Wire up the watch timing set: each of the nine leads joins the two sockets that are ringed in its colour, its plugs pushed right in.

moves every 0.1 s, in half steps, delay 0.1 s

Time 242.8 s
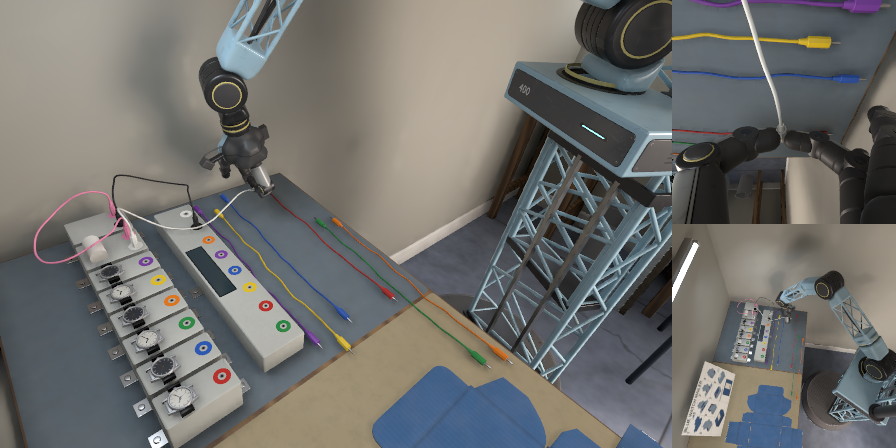C538 R465634456515597517438496578003t500484659i530604673m500510660r470601674e522475452

R490478498467534531500
R492480496469532535500i500495502r500496502
R490482494471532537500r500496502
R488482494475532539500
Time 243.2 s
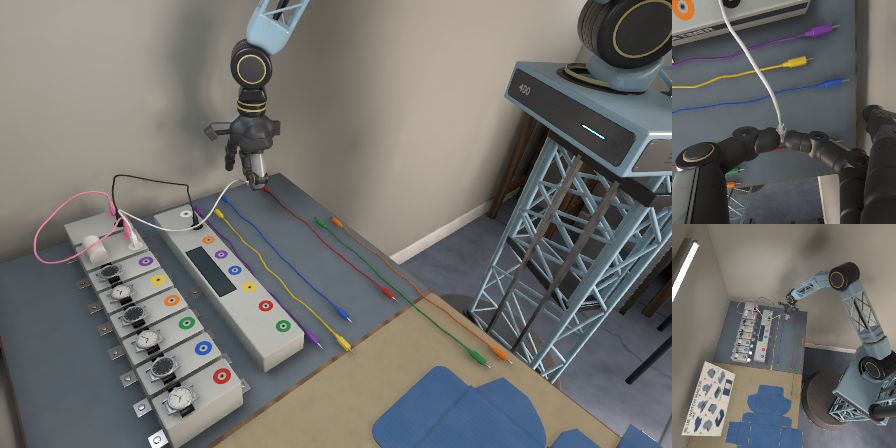C538 R463629455494600495459502591003t500484659i530598675m500510660r470598675e529465468

R488484494479532541500i500497501
R486484490483532544500
R486486490485534544500
R484488488489534544500
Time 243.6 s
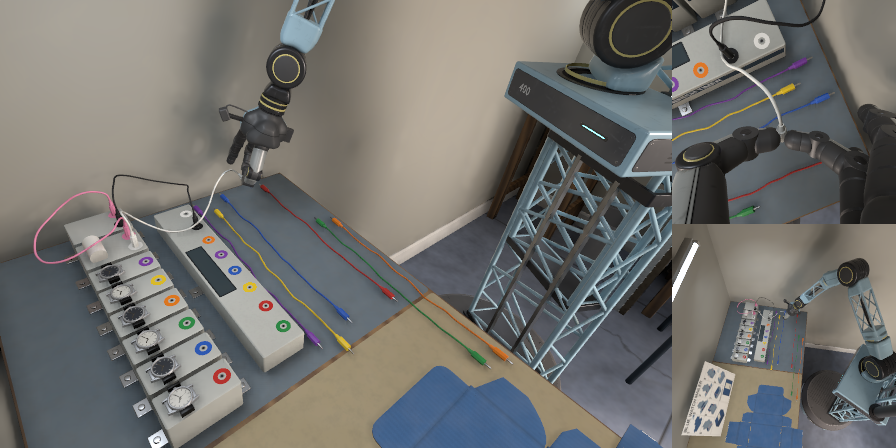C538 R459626453463592487479506598003t500484659i530594676m500510660r470595676e534459476

R484490486493534544500
R482490484497536542500e478512425
R480490483501538542500
R478490481505540538500
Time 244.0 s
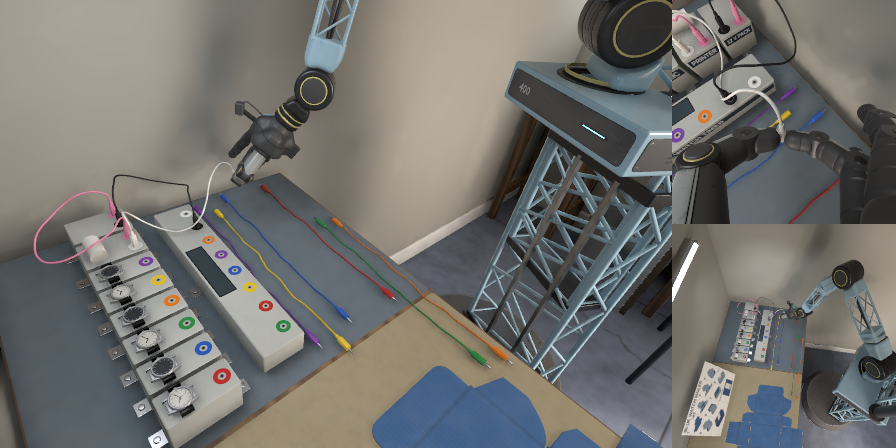C538 R455623451436577495502508600003t500484659i530594676m500510660r470595676e532459468

R476490481509542534500
R463486473509538526500
R447480465509532520500t500523482m500469478
R427490460506520512500
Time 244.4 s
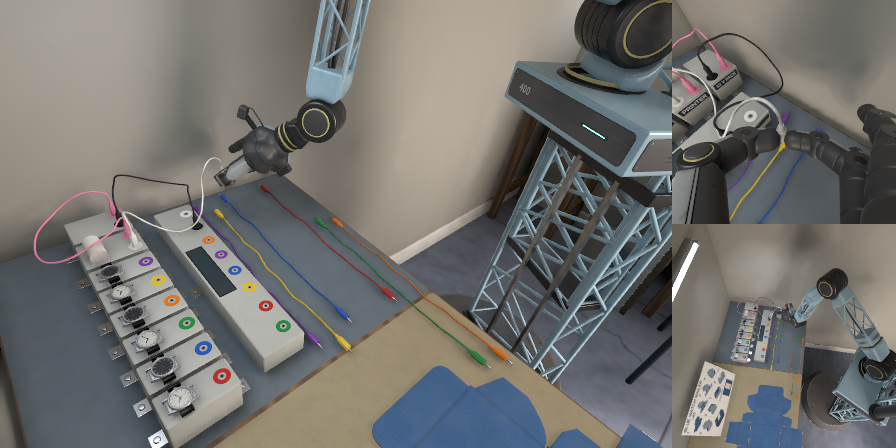C538 R448620447423561518527506596003t500484659i530594676m500510660r470595676e527464448

R413506456
R421536462502502502500
R445564471
R465562477t500523483m500466473
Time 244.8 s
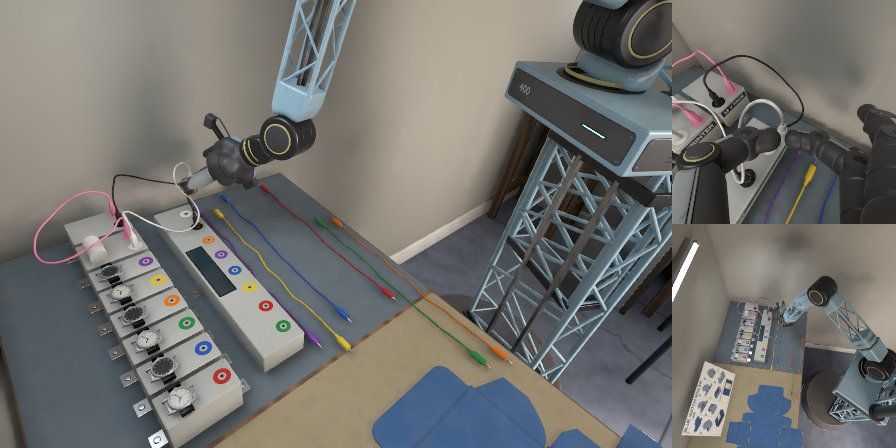C538 R432623440422558524533505594003t500484659i530594676m500511661r470595676e524472436

R475540479
R484516486
R494506492
hold
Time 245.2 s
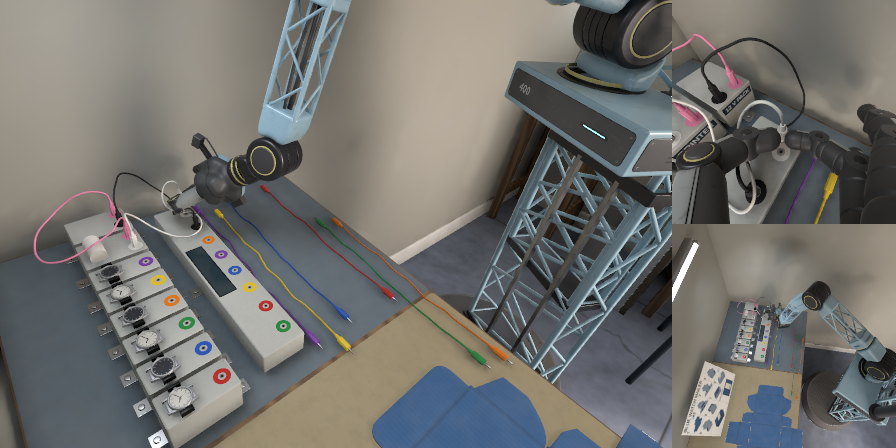C538 R427631436422557524533505594003t500484659i530594676m500511661r470595676e521483433

hold
R510506494504500500500
R518512490510500498500
R514514492
R506510498
